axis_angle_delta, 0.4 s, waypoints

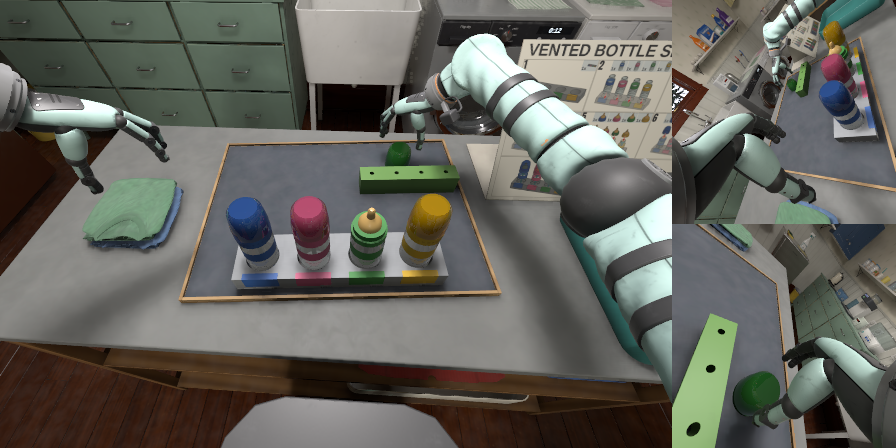R 688 -102 85, 0 0 -100, 51 86 0, 73, tips 13 -3 104, 18 82 105, 3 82 105. L 420 298 228, 0 -1 -100, -73 68 -1, 74, tips 13 4 105, 17 -82 105, 4 -82 105. Base. Head 3 45. Camera 154 7 491, 59 4 -81, 6 -100 -1

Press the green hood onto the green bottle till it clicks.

right position: 0.0 0.0 0.0; index: 0.0 0.0 0.0; middle: 0.0 0.0 0.0
left position: 0.0 2.9 -1.3; rotation: 0.07 0.02 1.00 7.6; gripper: 7.4; thumb: 0.0 0.0 0.0; index: 0.0 0.0 0.0; middle: 0.0 -0.1 0.0
base: 0.0 0.0 0.0
